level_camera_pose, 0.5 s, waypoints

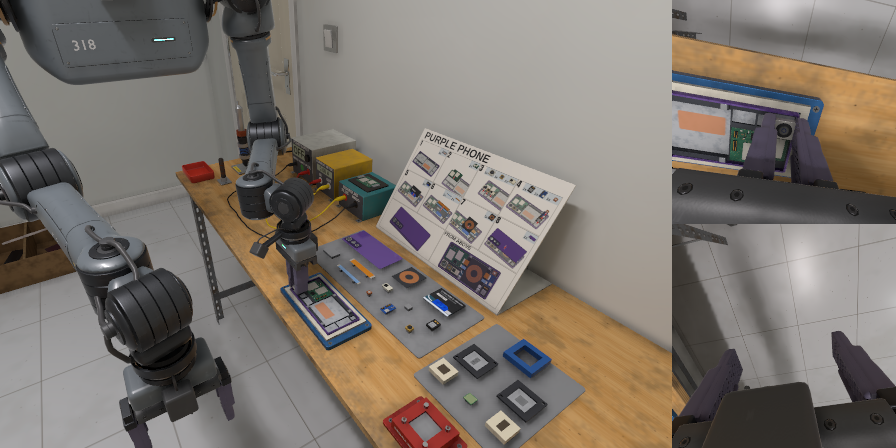R -198 504 318, 0 100 0, -85 0 -53, 94. L -86 569 690, 0 100 0, -54 0 84, 19. Base. Camera 603, 0 52 86, 100 1 0
R450626330500600500415500447094 L478642423500600500446500584019 B500500500

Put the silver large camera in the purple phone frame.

L478643422500600500446500584034
